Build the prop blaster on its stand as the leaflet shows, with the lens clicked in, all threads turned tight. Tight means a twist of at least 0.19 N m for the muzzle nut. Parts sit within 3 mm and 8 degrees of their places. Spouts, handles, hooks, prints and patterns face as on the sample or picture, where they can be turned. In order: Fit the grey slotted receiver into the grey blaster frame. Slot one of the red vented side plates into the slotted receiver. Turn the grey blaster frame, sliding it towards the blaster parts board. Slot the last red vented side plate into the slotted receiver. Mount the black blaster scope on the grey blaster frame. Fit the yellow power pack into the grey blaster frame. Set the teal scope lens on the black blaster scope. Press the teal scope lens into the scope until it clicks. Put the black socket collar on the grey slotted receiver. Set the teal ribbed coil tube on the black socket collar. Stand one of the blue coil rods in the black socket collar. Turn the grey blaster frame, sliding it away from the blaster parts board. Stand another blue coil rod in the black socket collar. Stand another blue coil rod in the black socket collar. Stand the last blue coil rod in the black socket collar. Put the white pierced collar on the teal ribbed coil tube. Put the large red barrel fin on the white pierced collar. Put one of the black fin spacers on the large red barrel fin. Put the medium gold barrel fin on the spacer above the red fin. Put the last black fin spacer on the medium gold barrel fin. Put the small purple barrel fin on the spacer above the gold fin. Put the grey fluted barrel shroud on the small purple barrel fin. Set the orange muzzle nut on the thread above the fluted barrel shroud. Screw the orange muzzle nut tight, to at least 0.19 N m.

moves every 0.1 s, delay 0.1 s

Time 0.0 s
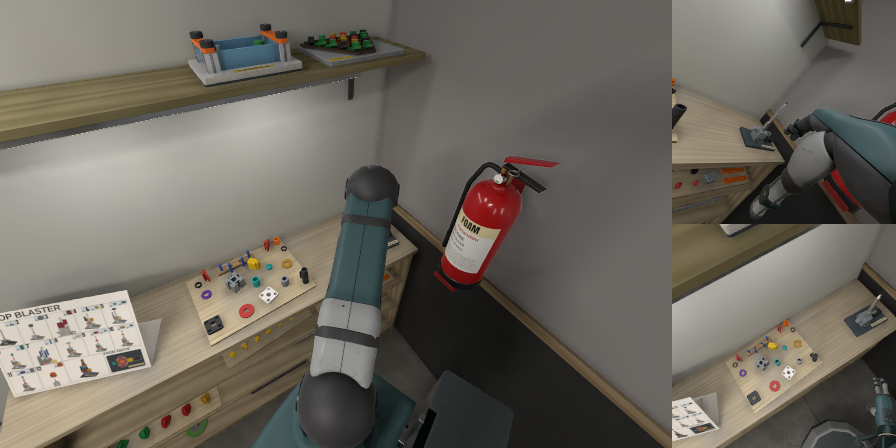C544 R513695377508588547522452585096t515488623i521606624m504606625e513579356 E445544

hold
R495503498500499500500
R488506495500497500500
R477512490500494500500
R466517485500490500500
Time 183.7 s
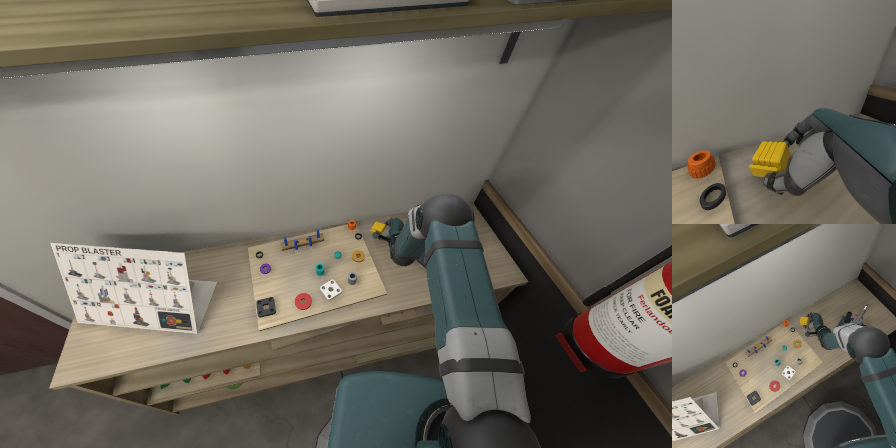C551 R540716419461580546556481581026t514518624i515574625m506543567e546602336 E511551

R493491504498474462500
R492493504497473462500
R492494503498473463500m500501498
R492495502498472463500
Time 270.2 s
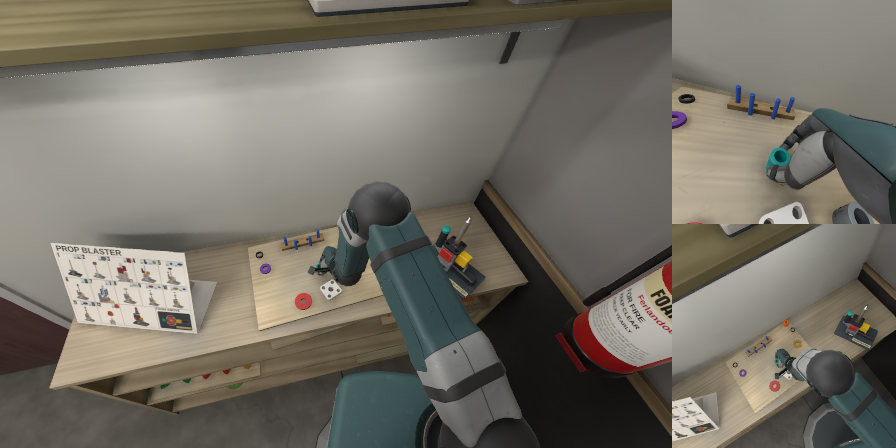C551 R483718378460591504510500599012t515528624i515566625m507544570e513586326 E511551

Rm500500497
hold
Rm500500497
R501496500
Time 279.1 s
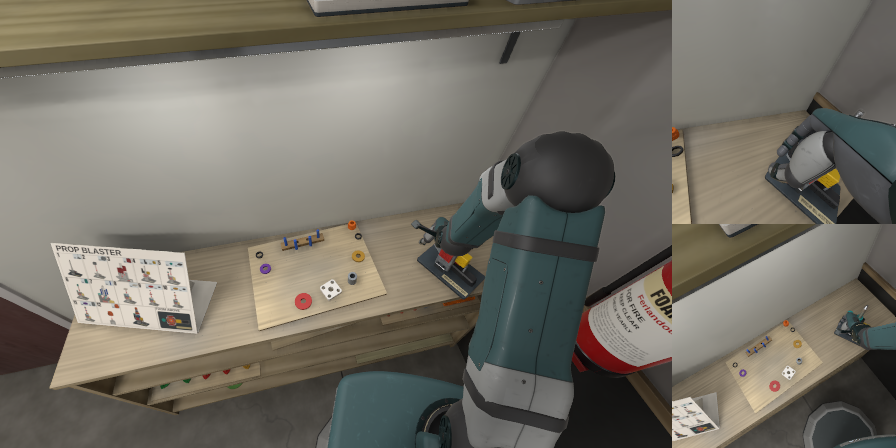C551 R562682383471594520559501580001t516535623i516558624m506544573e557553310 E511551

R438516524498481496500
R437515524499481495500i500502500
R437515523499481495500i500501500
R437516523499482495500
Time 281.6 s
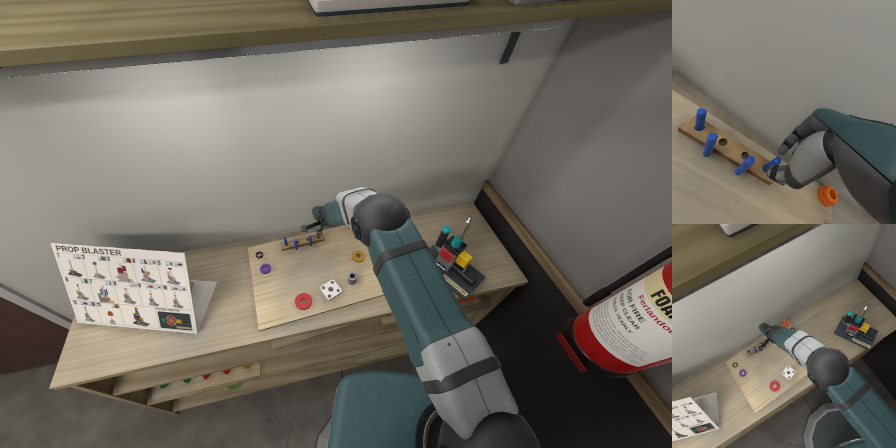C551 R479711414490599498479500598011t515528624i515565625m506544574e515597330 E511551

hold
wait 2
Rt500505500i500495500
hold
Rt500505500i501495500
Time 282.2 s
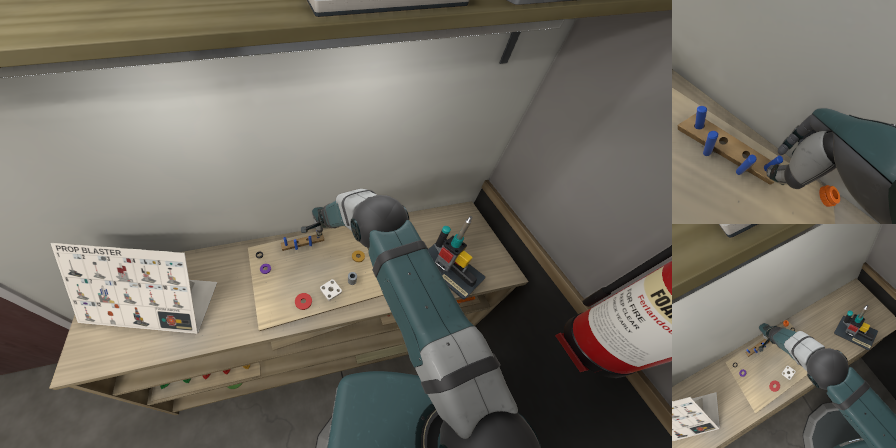C551 R479712414490599498479500598010t515529624i515564625m506544574e515597330 E511551

Rt500505500i501495500
Rt500504500i501495500
Rt500505500i500495500
Rt500503499i500497499
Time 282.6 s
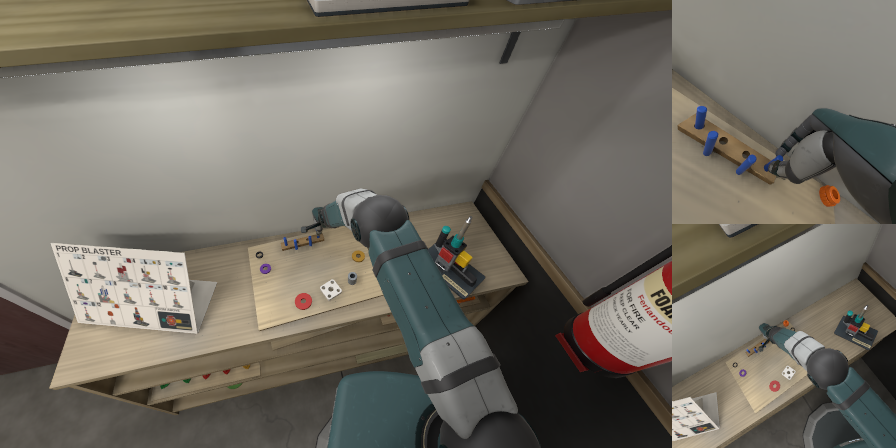C551 R479712414490599498479500598001t515535625i516558626m506544574e515597330 E511551

Rt500508497i501492497m500500497
Rt501513495i502488495
Ri502488495m500500497
Rt501514495i502487495m500500497
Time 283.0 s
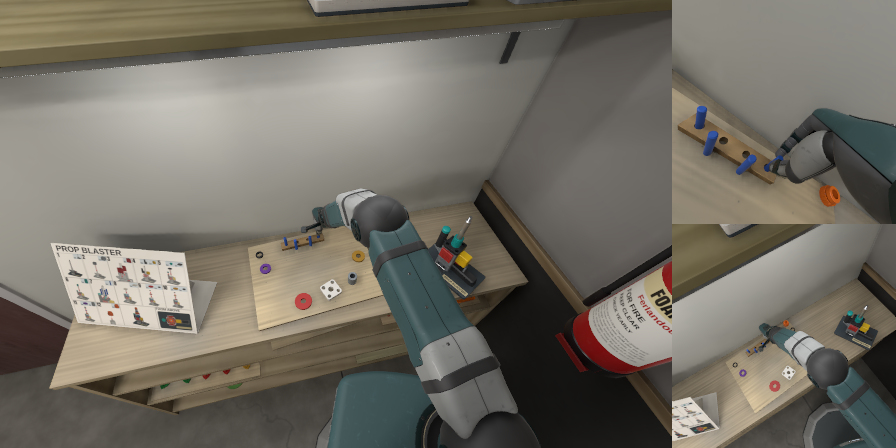C551 R479712414490599498479500598000t515536624i516556625m506544572e515597330 E511551

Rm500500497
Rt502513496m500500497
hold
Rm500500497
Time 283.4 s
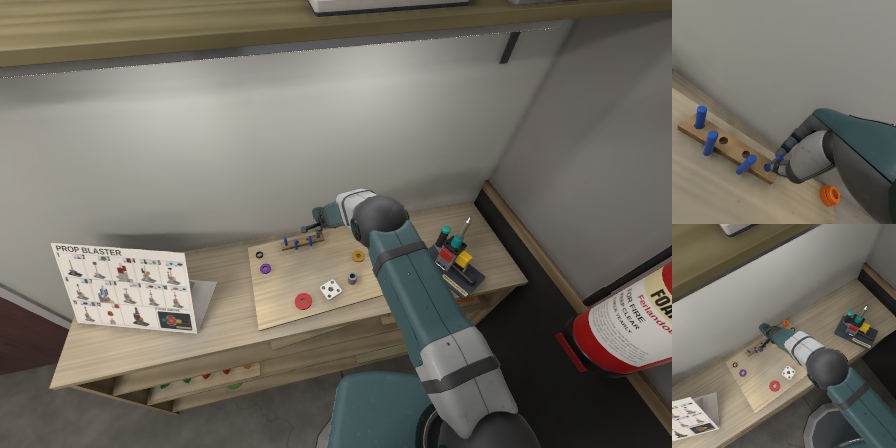C551 R479712414490599498479500598000t515537624i516557625m506544569e515597330 E511551

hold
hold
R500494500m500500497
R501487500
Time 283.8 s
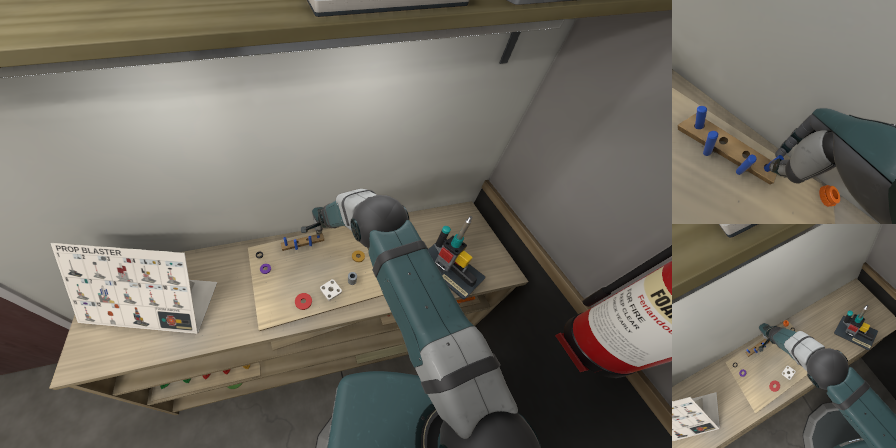C551 R479712414490599498479500598000t515537624i516556625m506544566e515597330 E511551

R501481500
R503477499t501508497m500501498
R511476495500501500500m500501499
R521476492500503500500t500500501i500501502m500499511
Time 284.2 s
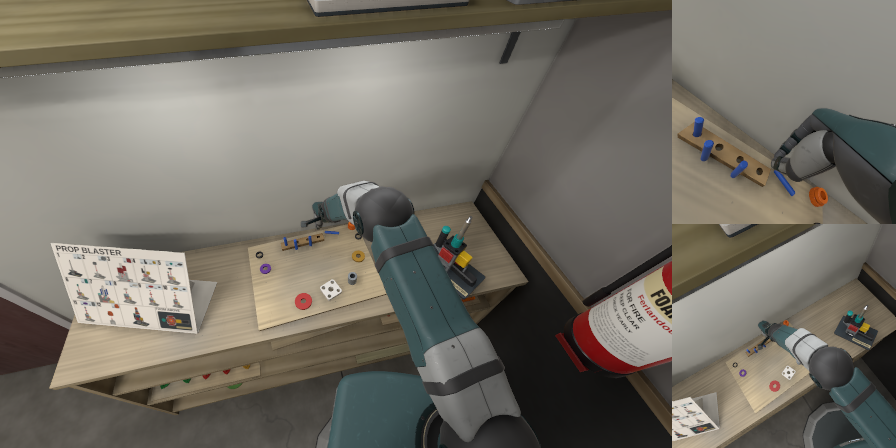C551 R481704414490599498480500598000t516541623i517551624m506545563e516591329 E511551

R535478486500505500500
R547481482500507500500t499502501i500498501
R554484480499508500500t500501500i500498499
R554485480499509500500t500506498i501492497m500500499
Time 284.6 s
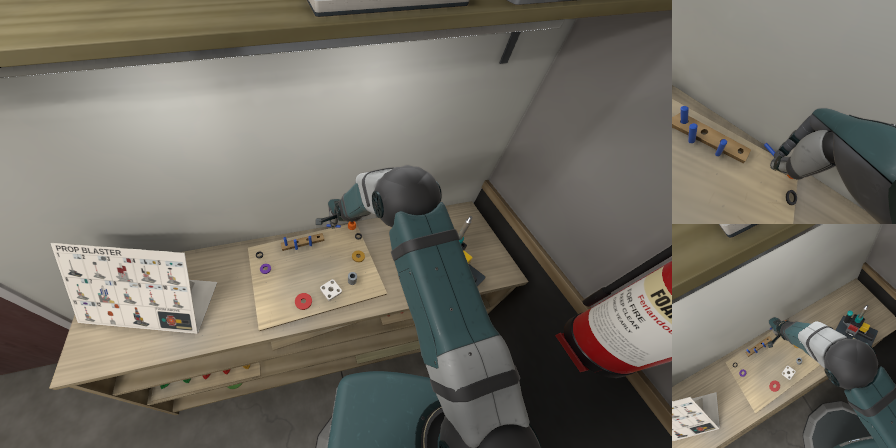C551 R496695408489599500488499599000t515540625i516553626m506543574e523577326 E511551

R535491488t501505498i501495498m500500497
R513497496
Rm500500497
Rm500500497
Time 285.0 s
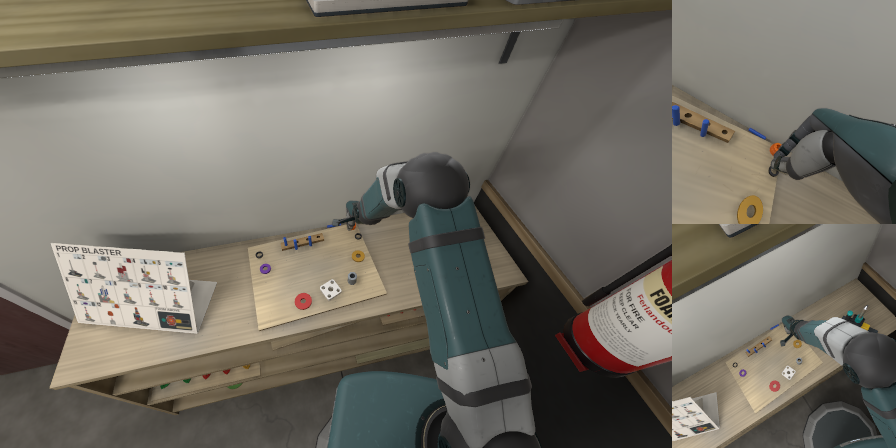C551 R508692403489599500494500600000t515541624i517552625m506544571e529569323 E511551

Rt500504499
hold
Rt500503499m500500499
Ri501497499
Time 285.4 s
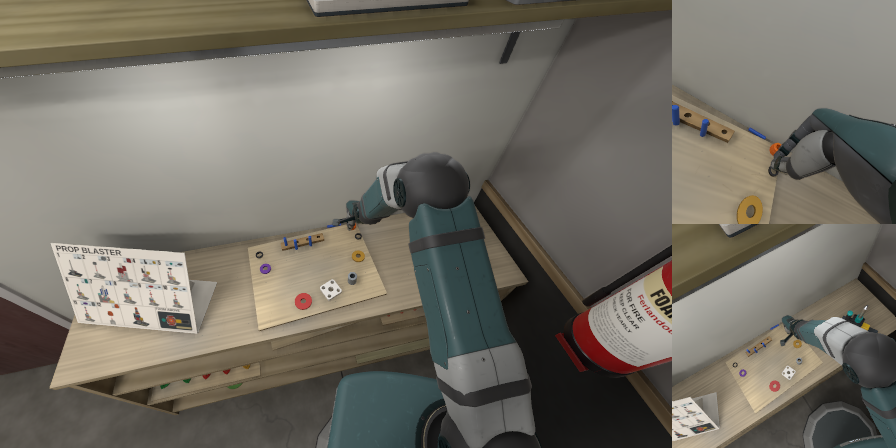C551 R508692404489599499494500600000t515540624i517552625m506544569e529569323 E511551

hold
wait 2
R492502501500499500500
R484505503500497500500t500500499i499500500m500500501
R472508505500495500500t500494500i499507501m500500504
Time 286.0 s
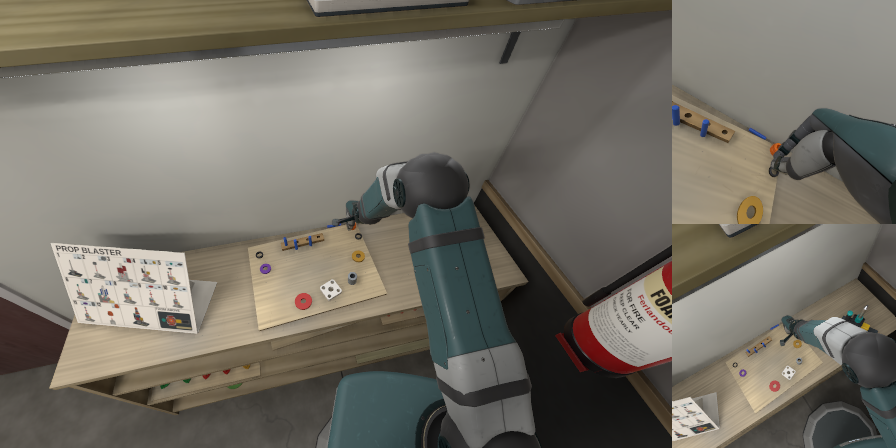C551 R507692404489599499494500600000t515540624i517552625m506544568e529570323 E511551

R462511507500494500500t500488500i498513500m500500506
R454515507500493500500i499513500
R451516506500492500500i499508500
R453516503500492500500
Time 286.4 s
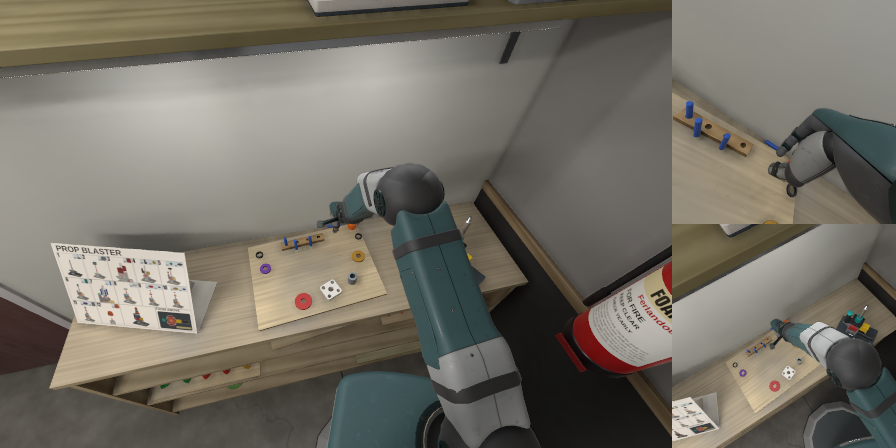C551 R492697406490599498485500599008t515531624i516562625m506543574e522577325 E511551

R458515500501493500500
R469511499501495501500
R480507499
R490503500500499500500
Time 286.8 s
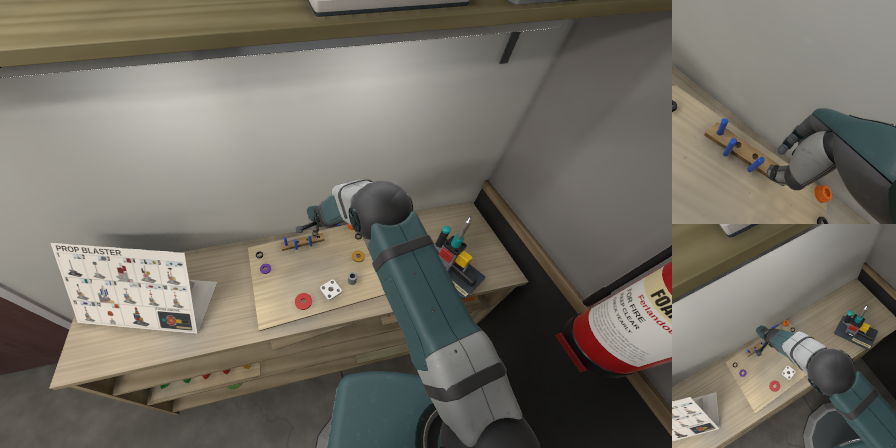C551 R475703407490599497475500597012t515528624i515565626m506544574e514586326 E511551

R497501499500499500500
hold
hold
R500500500
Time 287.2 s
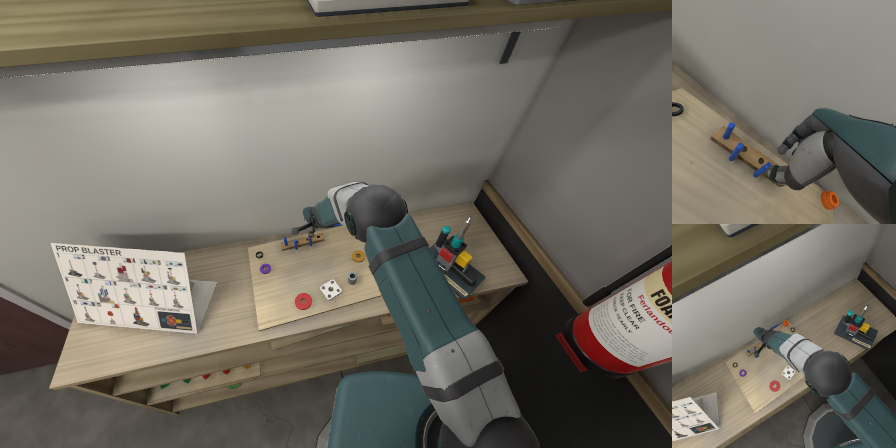C551 R473704407490599497474500597012t515528624i515565626m506544574e512587326 E511551

hold
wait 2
R500509500
R499518500
R499520500
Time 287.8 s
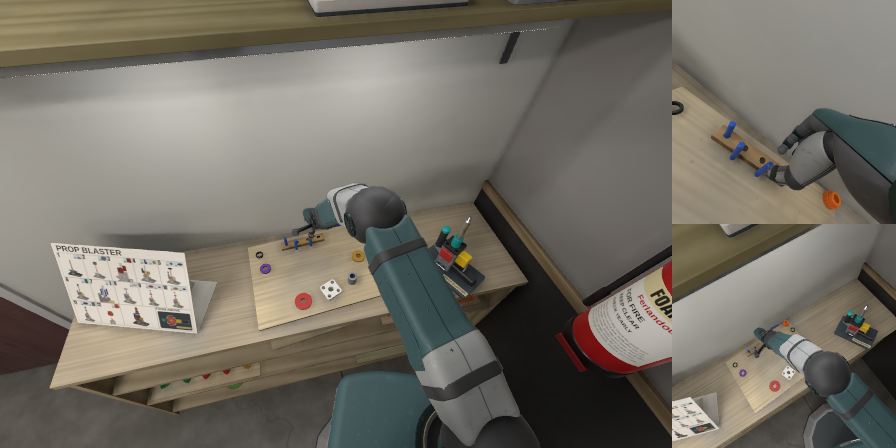C551 R472706407490599497474500597012t515528624i515565626m506544574e512589327 E511551

R500516500
R501509500
hold
hold
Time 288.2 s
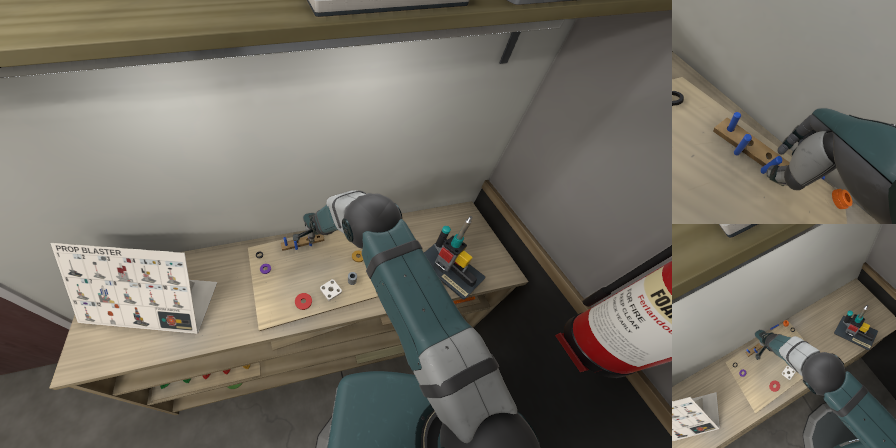C551 R472712407490599497474500597012t515528624i515565626m506544574e511594328 E511551

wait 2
Rt500504500i500495500
hold
Rt500504500i500494500
Rt500503500i501494500
Rt500503500i501494500
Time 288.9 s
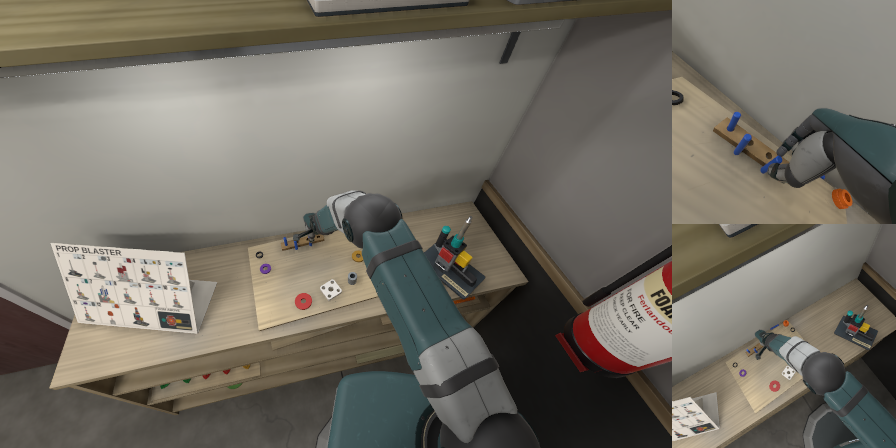C551 R472712407490599497474500597006t515532624i515561626m506544574e512594328 E511551

Rt500503501i501494500
Rt500499500
R500501500t501505498i501493497m500500499
Rt501510496i502489495m500500497
